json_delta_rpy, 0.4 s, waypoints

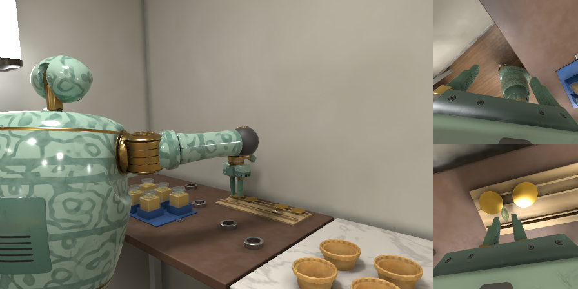R 536 -481 45, 0 0 -100, -63 -77 0, 25. L 481 236 154, 0 -1 -100, 0 -100 1, 110. Base. Camera -772 -491 435, 99 7 -14, 6 -100 -2

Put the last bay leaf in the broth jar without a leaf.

{"right": {"position": {"x": -1.1, "y": 3.6, "z": -25.4}, "rotation": {"roll": 0.3, "pitch": -0.4, "yaw": -1.5}}, "left": {"position": {"x": 0.0, "y": 0.1, "z": 0.0}}, "base": {"forward": 0.0, "left": -0.1, "turn_left": 0.0}}
